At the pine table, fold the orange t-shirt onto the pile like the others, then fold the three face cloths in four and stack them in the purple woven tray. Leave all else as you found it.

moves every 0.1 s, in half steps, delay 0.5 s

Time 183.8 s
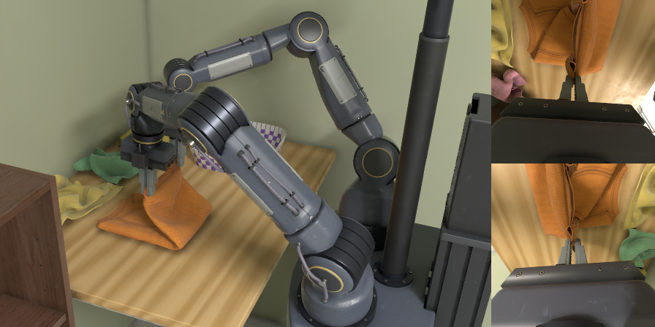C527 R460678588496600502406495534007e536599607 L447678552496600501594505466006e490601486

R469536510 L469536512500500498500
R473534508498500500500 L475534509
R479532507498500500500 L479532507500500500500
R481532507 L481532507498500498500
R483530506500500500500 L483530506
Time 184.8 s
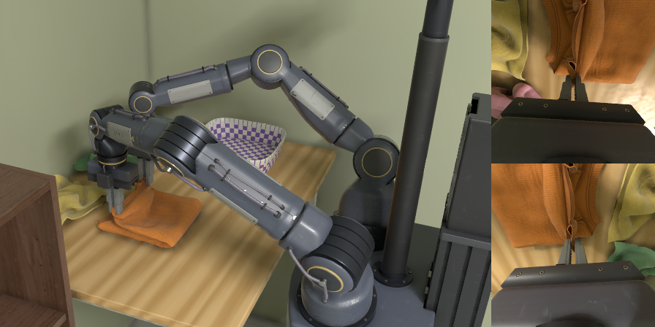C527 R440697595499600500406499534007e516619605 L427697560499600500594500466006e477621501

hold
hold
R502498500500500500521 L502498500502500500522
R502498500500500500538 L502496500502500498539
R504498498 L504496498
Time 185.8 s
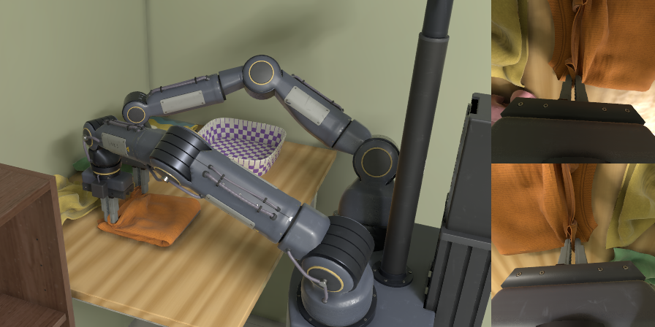C527 R437703596500600500406500534007e513624605 L424703561501600500594499466006e475626503

hold
R502498498500500500497
R500500500500500502500 L500502500500500502500
R498504500501500504500 L498504500501500504500
R496504502502500504508 L496504501503500506500
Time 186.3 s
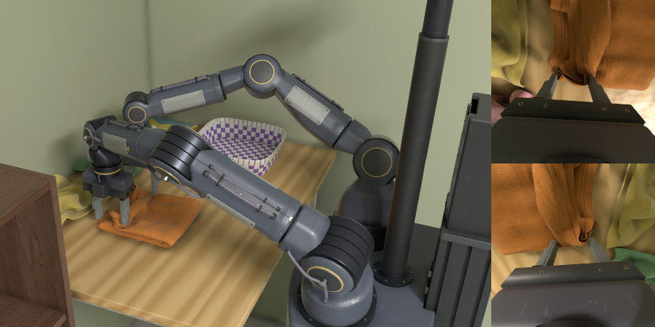C527 R438703596500600500406500534062e513624605 L425703561501600500594499466061e475626503

R494504503503500506496 L494502503503500506493
R490502503503500506500 L490502503502500504500
R489500506503500506490 L489502506503500506487
R484500504501500506500 L484500504501500506500
R481500507501500506490 L483498506501500506481
R479500509503500506494 L479500509503500506500
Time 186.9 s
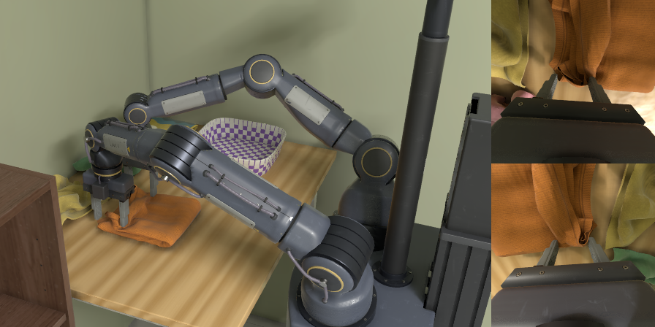C527 R437704596498600501406498534059e513624605 L424704561498600501594502466061e475626503

R477498509503500506490 L475500507503500506488
R477498507502500504487 L477498507503500506500
R477500507502500504482 L479498509503500506495
R481498507501500506500 L479498507501500506500
R483498506501500506494 L481500507501500504494
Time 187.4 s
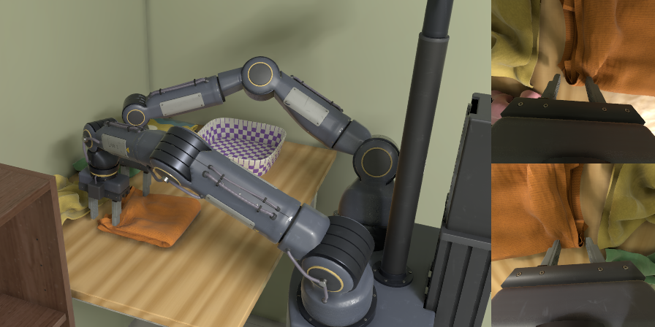C527 R432705598493600503406492534050e512625605 L419704563493600503594507466043e475627504

R485498508 L485500506
R488498504500500502505 L489496506500500502505
R492490501 L492490503
R494480501498500502509 L496480501500500502509
R496472501496500502500 L498472500
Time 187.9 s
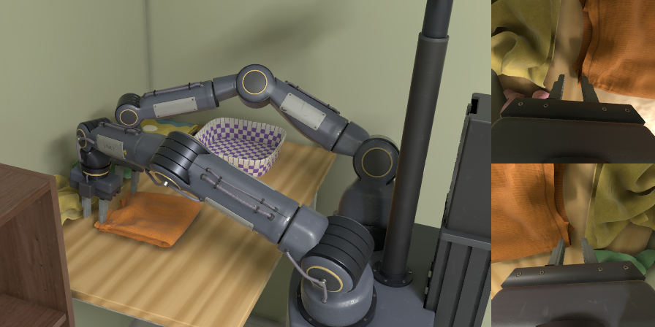C527 R425705600488599504407488534026e509630602 L413705565488599504593512466026e474631507

R498466502494500503513 L498466500502500500513
R500470502494500503500 L498470500
R500478502 L500478500
R502488500498500500500 L502488500
hold
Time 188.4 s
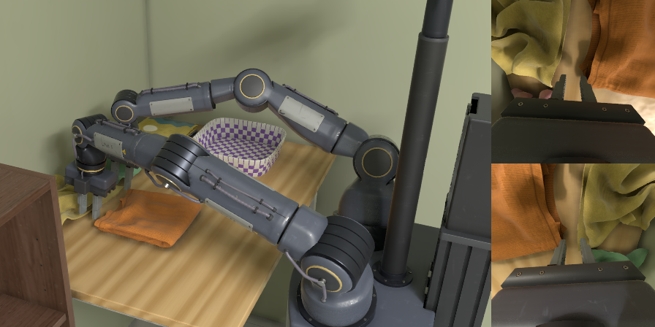C527 R422702601487599503407486534034e508632601 L410702566487599505593514466034e474634510

hold
R502498498
hold
hold
R502500500e497504504 Le496504501
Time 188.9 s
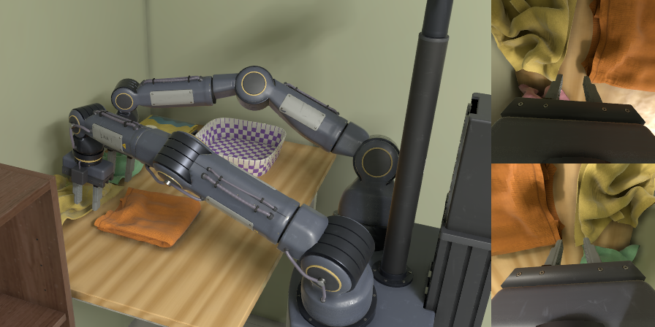C527 R422696602486599500407486535040e509631602 L409696567488599505593513467040e475633511

Re497498506 L502500500e494500501
Re496492502 Le494494501
Re496490501 Le496490501
Re494488503 Le496488502
R502500500e494486503 Le494486503
Re494484503 Le494484501
Re494482501 Le494482503
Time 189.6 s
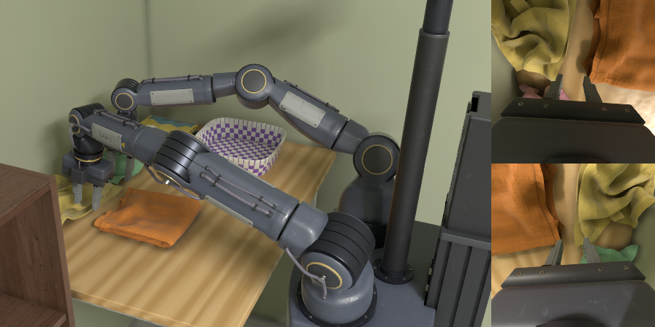C527 R421696602485599500407486534040e508630603 L409696567488599505593513466040e474632511

Re494482501 Le495482505
Re492482501 Le495482505
Re492482501 Le494484503
Re492484501 Le495486505
Re492484501 Le497484506
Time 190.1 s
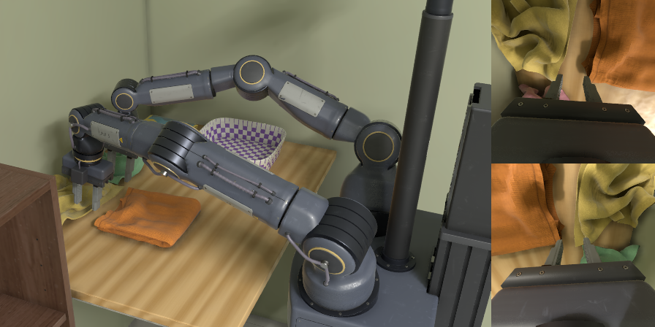C527 R421697602485599500407486535040e508625604 L409696567488599505593513467040e473627510

Re492486499 Le497486506
Re492486497 Le497488506
Re494488497 Le497488506
Re494490499 Le497492506
Re494492499 Le499494506
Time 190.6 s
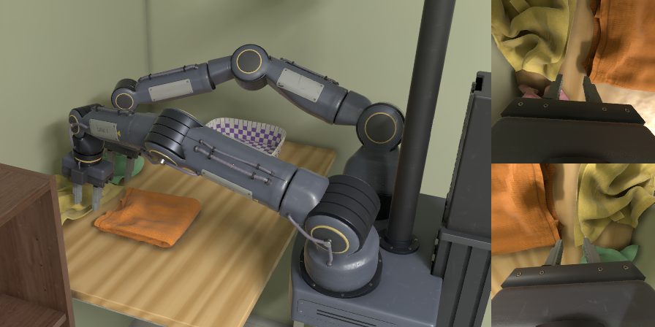C527 R421696602486599500407486535040e506618604 L409697567488599505593513466040e472621511

R502496500
Re496498497 Le501498506
L504496498
Re498498496 Le501498504
hold
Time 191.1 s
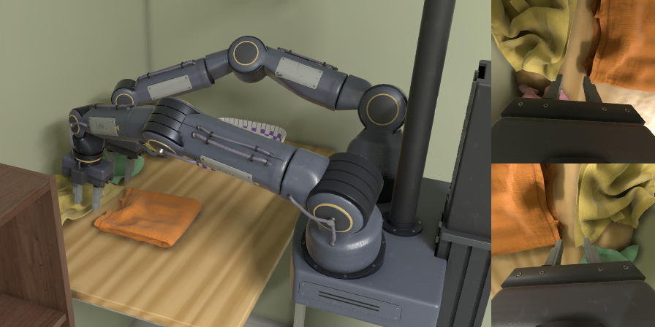C527 R422697602486599500407487534040e505613604 L409696567488599505593513467040e471616511

L502496500
hold
hold
hold
R503496496 L503496496 B501500499
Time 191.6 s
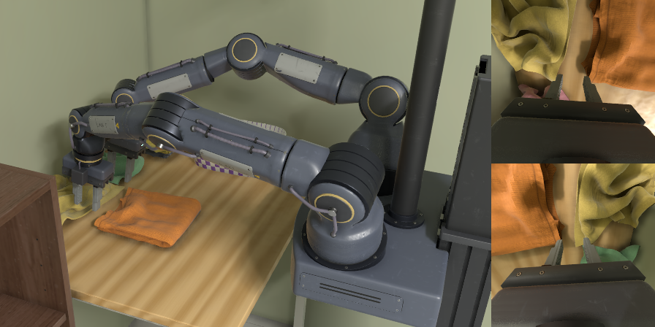C527 R422697602486599500407487535040e504611604 L409697566488599505593513467040e471613512

R503496490 L505498489 B502499498
R502498486500498500500 L504498483500498500500 B503498497
R504498481 L503498479 B503497495
R503498477500498500500 L505496475500498500500 B505497494
R503498473500496502500 L508498471498496500500 B506497493
R502498466500496500500 L506498465 B507496492
R503496463500496500500 L507498461500496500500 B507495490
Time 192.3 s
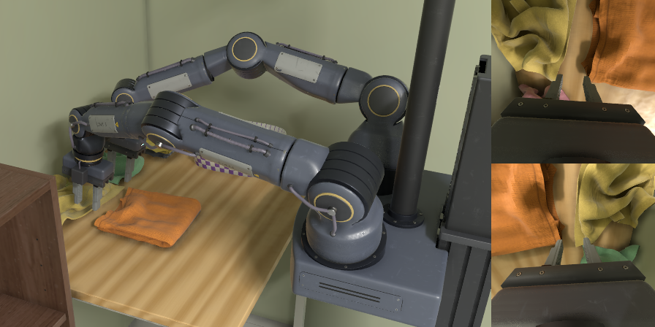C527 R421696601485599500407486535040e504611604 L409696566488599505593513466040e470613512

R505498459500496500500 L508496457 B508494489
R504498455500496500500 L510496452500496500500 B509493488
R504498451500494500500 L509498448500494500500 B510493487
R503500449500494500500 L511500448500494500500 B511493487
R505496443500494500500 L511498442500494500500 B512492486
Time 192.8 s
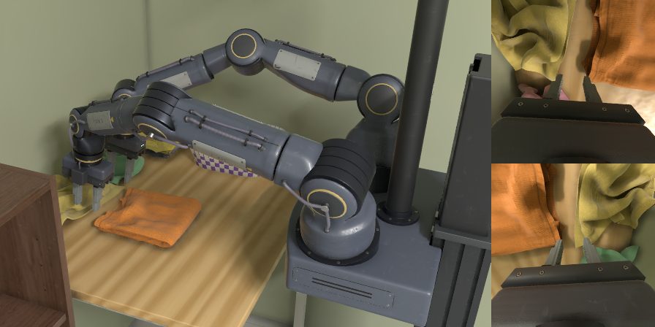C527 R421696601485599500407486534040e503609606 L409696566488599505593513466040e466607511

R505498443500494500500 L510498440500494500500 B512492485
R504498441500494502500 L512498438500494500500 B512492484
R504498439500494500500 L512498436500494500500 B513491484
R504498437500494500500 L512498434500494500500e500478456 B513491483
R504500437498494500500 L514498434500492500500e500480452 B513491483
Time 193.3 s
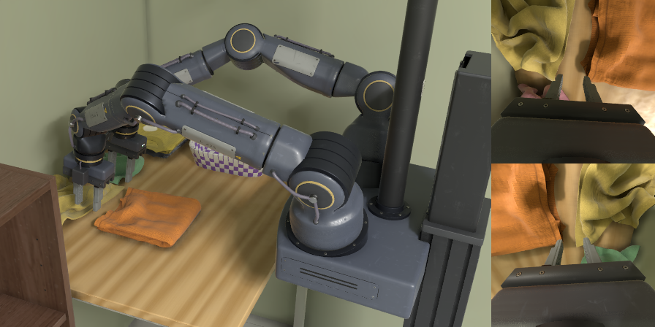C527 R422696601485599500407486534040e502607610 L409696566487599505593514467040e461599511

R506498435500492500500 L513496432500492500500 B514491483
R505496433500492500500 L513498432500494500500 B514490482
R504498435500494500500 L513498432500494500500 B514490482
R506498435500494500500 L513498430498492500500 B514491482
R506498437500492500500 L511498432498492500500 B514491483
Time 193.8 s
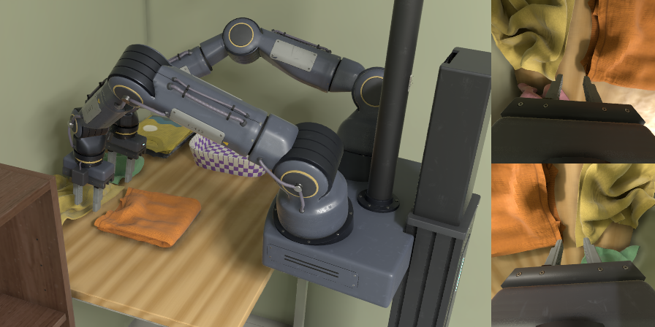C527 R422696601485599500407486535040e501605614 L409696566487599505593514466040e456591513

R504500437498492500500 L512498434500494498500 B513491483
R504498439498494500500 L512498436500494500500 B513491484
R504498441500494500500 L512498440500494500500 B512491484
R504496439500494502500e493504475 L512498438500494500500 B513491484
R505498445500494502500 L513498442500494500500 B512492485
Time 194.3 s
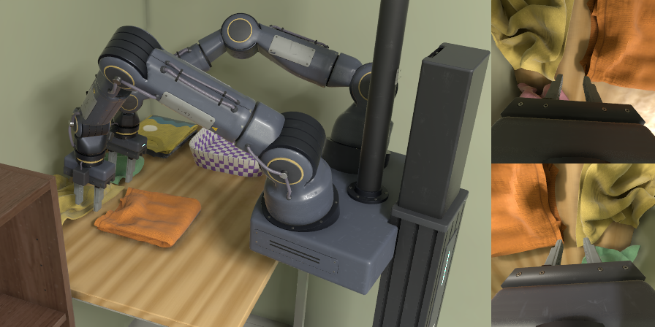C527 R422696601486599501407486535040e499603618 L410696565487599505593514467040e452584516

R505500449500494500500 L511498446500494500500 B511493486
R505498449500494500500 L509498446500494500500 B510493486
R504496455500496500500 L510498452498496500500 B510493487
R503498459500496500500 L509498459498496500500 B509494489
R503498461500496500500 L509498461500496500500 B508495490
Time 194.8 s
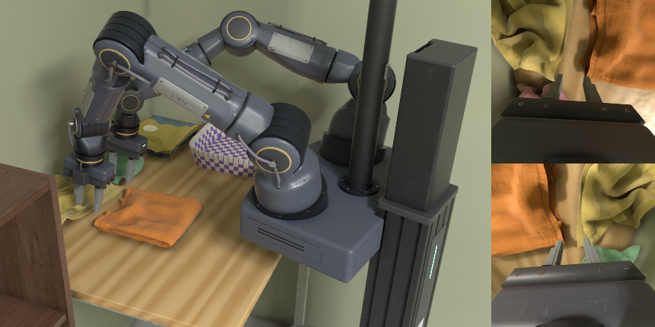C527 R423696600485599500407486535040e498603622 L410696565487599505593514466040e449579521

R504498465500496500500 L507498463500496500500 B507495491
R504498469498496500500 L508498467500496500500 B507496492
R503498477 L507498475 B506496493
R501498480500498500500 L503498479500498500500 B504497494
R504498483 L506498485 B503498496
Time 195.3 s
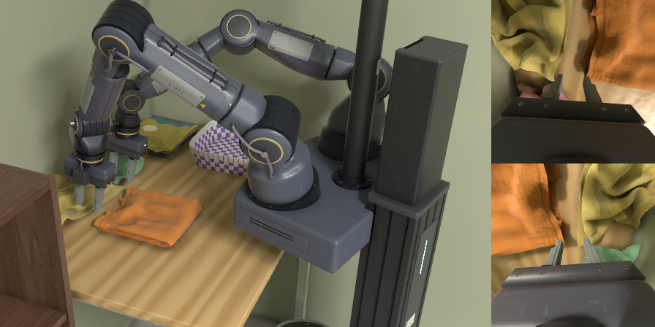C527 R423696601485599500407486535040e498603624 L410696566487599505593514466040e447575526

R503498490 L505498489 B502499497
R501498496 L503498494
hold
R504498499
L502498500
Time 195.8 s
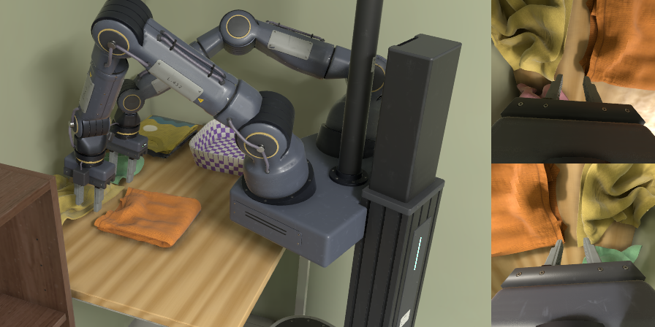C527 R423696601486599500407487535040e498604625 L410696566488599505593513466040e447573529

R502498500
hold
hold
R506498499496500499505 L504498499496500499505
R508498499491500495509 L508498499491500495509
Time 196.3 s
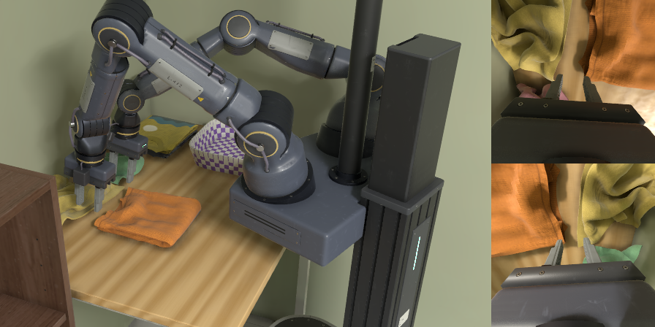C527 R423696600486599500407487535040e498604625 L410696565488599505593513466040e447573529

R510500499487500490500 L512500500487500490500
R514502496482500484513 L514500500482500484508
R517502494478500483500 L514502500477502481500
R519500493473500481505 L518502500473502479505
R519502493473500479500 L518502500473502481500
R519504493473502479504 L518502498473502481504
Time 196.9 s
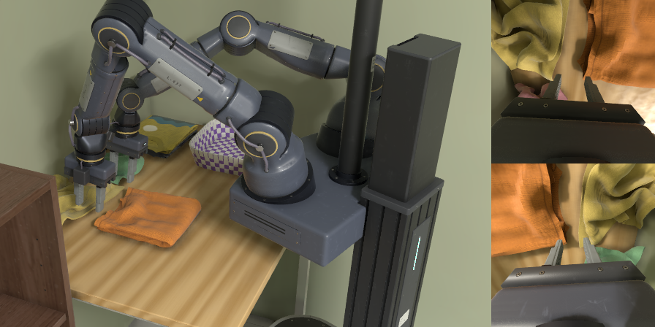C527 R424696600489599496407491536040e498604627 L411696565490600501593509465049e446573530

R517504494478502483500 L516502496478500483500
R514504496482500486500 L516504498482500486500
R511506494486500488500 L512506498486502488500
R512510496489502489500 L510510497489502489500
R510514497491502491500 L508514497491502491500
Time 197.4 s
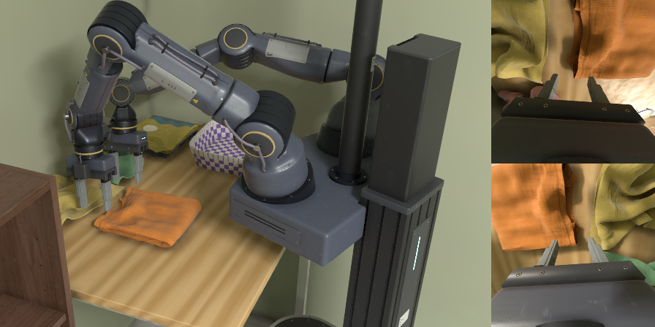C527 R427697599505597476407513535058e497614631 L415697565507598481593487465058e442579538

R510516499493502493500 L508516499491502493500
R508514497495502495500 L508512499493502495500
R506508499496500497500 L506508499
R508502499498500498500 L504504498498500498500
hold
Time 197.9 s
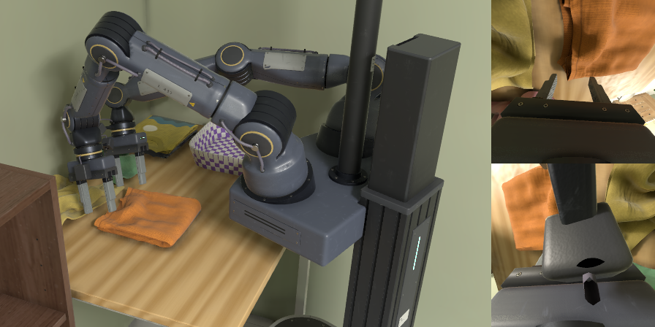C527 R430700597518590459411533533062e496626629 L418700564520591464589467467062e439586545

hold
hold
hold
hold
L502498502
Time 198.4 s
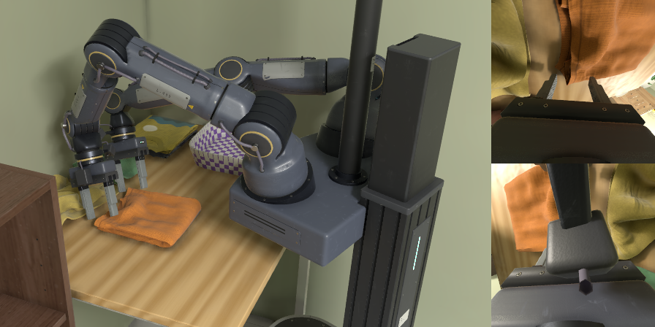C527 R431703597521587456413538532062e495633624 L419703564524588460587462468062e437591548

R506496501
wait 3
R504504499 L502500500
R504510499500500502500 L502506500
R504516499502500502500 L502514500
R502518502502500502500 L504518499500500502500
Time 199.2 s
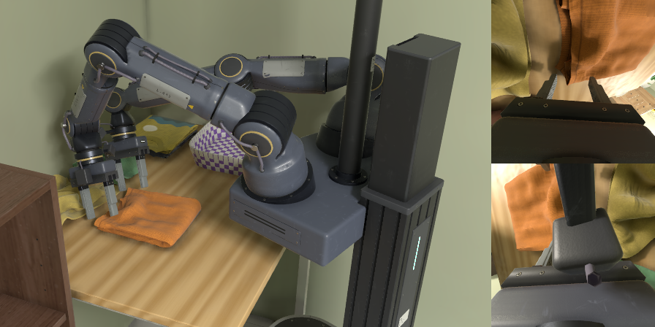C527 R432702597521587456413538532062e495632626 L419703564524588460587462468062e437591548

R504520498502498502500 L504518499
R504518498502498504500 L502514500
hold
R504510498 L504510499502500498500
R504506498 L504506499
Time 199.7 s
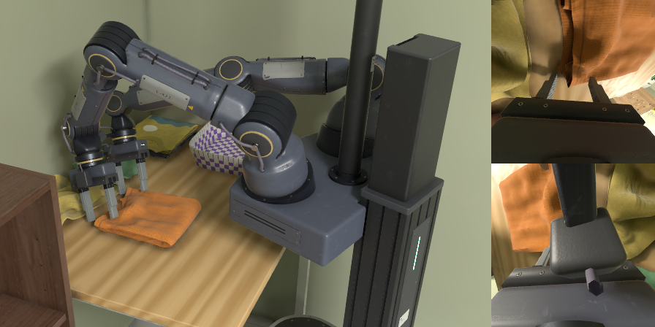C527 R431705597521588456413537533062e496633625 L419704564524588460587462468062e437592549

L504504499
R504504498
R504502498 L504502499
R504502498500500500500
hold
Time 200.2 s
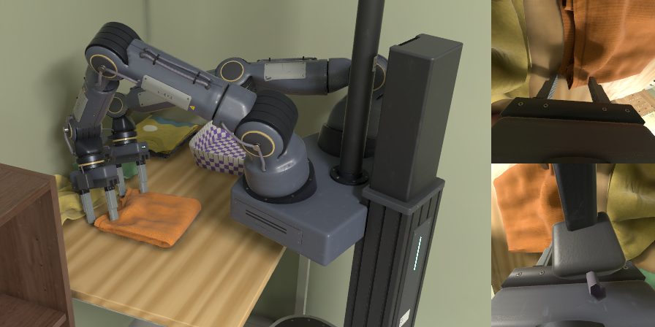C527 R431706597519589458412534533061e496634624 L419706564522589461588464468061e436593549

hold
hold
R504502498500500500496 L502502500500500498495
R506502497 L504504499
R508504497498498500491 L508504499500500500491
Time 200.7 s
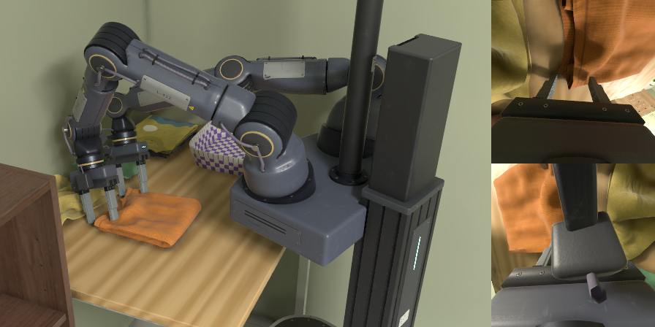C527 R431706597519589458412535533061e496633625 L419706564523589461587464468061e437593549

R510504497 L510504497
R510502497500500500495 L510504497500500498485
R510504497 L512504496
R510502497500500500495 L514504496498500496480
R512504496 L515504494
R512504496498500498495 L512502496500500498490
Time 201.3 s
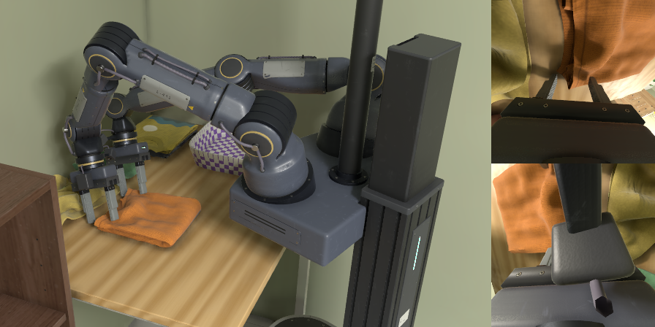C527 R432706597520589458412535532052e496633626 L419706564522589461588464468062e437592549

R514504496 L510500497
R514504496500500500495 L508500499500500500494
R514504496 L506502499
R512504496500500498495 L506502499500500500495
R512504496 L508502497
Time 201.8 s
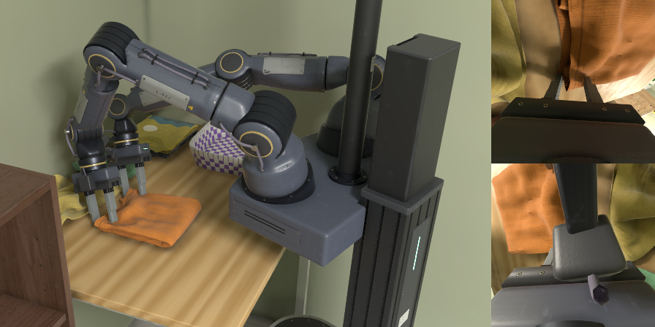C527 R433707597519589458412534533037e496630629 L420707563523589460587463468038e437592549

R512504496500500498494 L508502497500500500495
R513504494 L508504497
R512504496500498498495 L508502499500500500495
R512504496 L510502497
R510502497500500500491 L510502497500500500491
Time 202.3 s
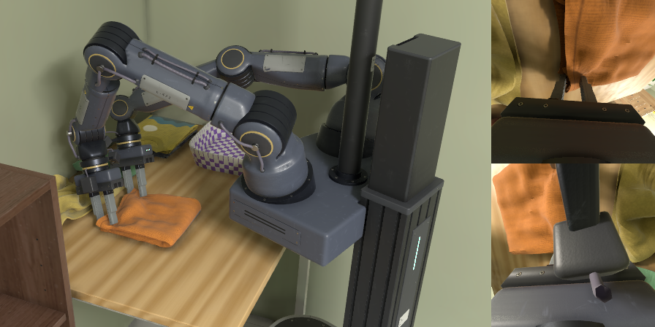C527 R434707596519589458412534533028e496628631 L422707563523589461587463468027e437592548

R512502496500500500491 L508502497500500500491
R508500499500500500495 L506500499
R506502499 L506502499
hold
hold
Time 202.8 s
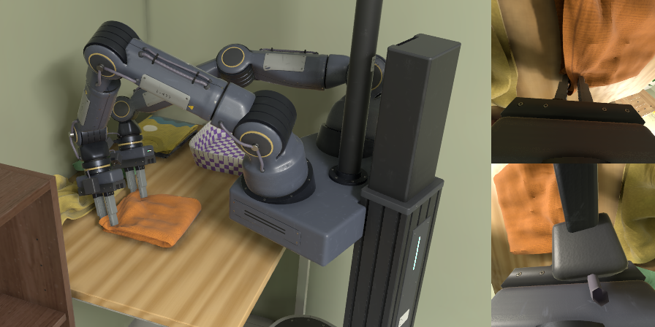C527 R436708595520589458412535532012e496628632 L423708562523589461587463468011e437592548

R504504499
hold
hold
hold
hold
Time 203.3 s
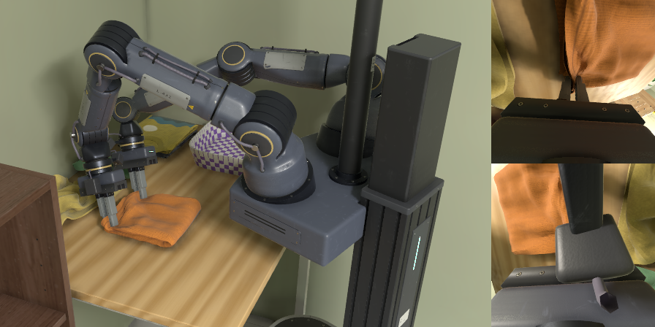C527 R437708595520589458412535532006e497627633 L424708562523589461587463468008e437592548

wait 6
R504494499500500502500 L504492499500500502500
R506484501501500504500 L506482497501500504500
R506474501501502506500 L506474497503500506495
R504464501501502508500 L504466499503500508500
R504462499501500508500 L504462499503500510500
R506462499503500508500 L506462499503500508500
R506460499503500508500 L508462497503500508500
R506460501501500508500 L506462497503500508500
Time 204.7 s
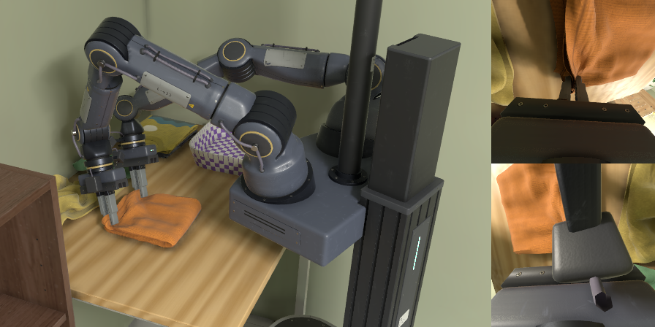C527 R437706595518589458412533532005e497625635 L424706562522590461588465468007e438590548

R506462501501500508500 L506462497501500508500
R506466499501500508500 L506466499501500508500
R504470499501500506500 L504472499503500508500
R504476499501500504500 L504476499503500506500
R504486499 L504486499
